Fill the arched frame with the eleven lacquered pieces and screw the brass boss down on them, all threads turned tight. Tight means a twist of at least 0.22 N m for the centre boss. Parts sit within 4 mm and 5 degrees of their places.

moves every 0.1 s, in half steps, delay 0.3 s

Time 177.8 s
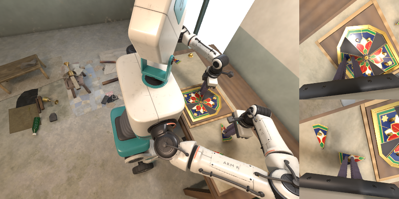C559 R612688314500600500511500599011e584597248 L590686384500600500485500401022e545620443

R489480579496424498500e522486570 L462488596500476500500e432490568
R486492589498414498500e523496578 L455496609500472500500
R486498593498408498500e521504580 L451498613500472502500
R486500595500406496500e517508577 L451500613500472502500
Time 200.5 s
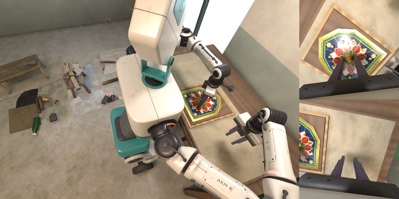C559 R606672302500600500533500405036e576606233 L586685366500600500462500407039e552618433

L500500500500390500500
L500500500500388500500e500494500
L500500500500388500500
L500500500500392500500
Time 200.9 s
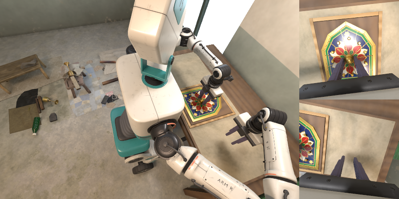C559 R606672302500600500533500405036e577605233 L586685366500600500545500411039e552618433

L500502500500410500500e500494498
L500500500500432500461
L500498500500462500500
hold
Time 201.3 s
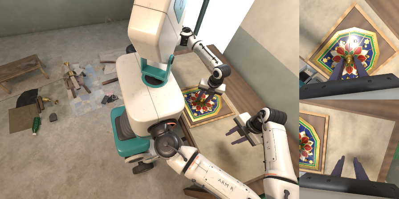C559 R606672302500600500533500405036e577605233 L586685366500600500597500475039e552617432

hold
hold
hold
L500500500500504500500
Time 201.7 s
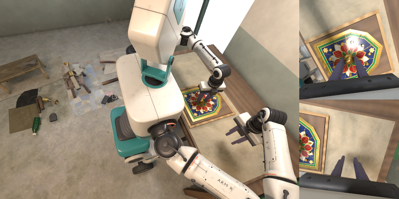C559 R606672302500600500533500405036e577605233 L586685366500600500600500507036e552616432

L500500500500530500500
L500500500500560500500
L500500500500586500500
L500500500498604500500e500500500
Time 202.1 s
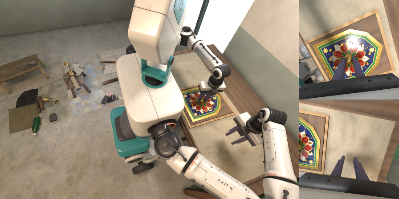C559 R606672302500600500533500405036e577605233 L586685366500600500600500502027e552616432

L500500500498610500500
L500500500500612500500
L500500500500612500500
L500500500500612500500e500498500
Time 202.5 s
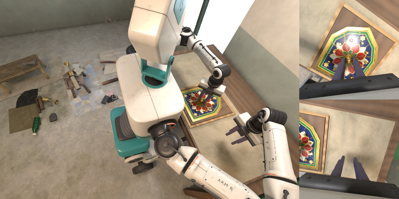C559 R606672302500600500533500405036e577605233 L586685366500600500578500438027e552617432

L500500500500612500500
L500500500500612500500
L500500500500612500500
L500500500500612500500
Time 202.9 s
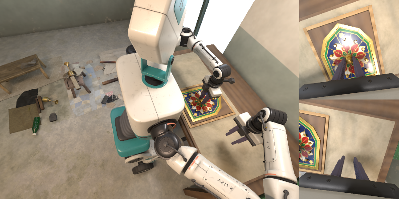C559 R606672302500600500533500405036e577605233 L587685366500600500494500400027e552618432

L500500502500610500500e498496504
L500500502500610500500
L500500502500612500500
L500500502500612500500
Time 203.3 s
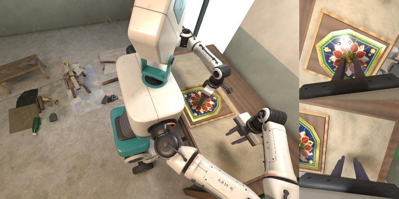C559 R606672302500600500533500405036e577605233 L586685366500600500427500431027e552619432

L500500502500612500500e500500500
L500500502500612500500
L500500502500612500500
L500500502500612500500
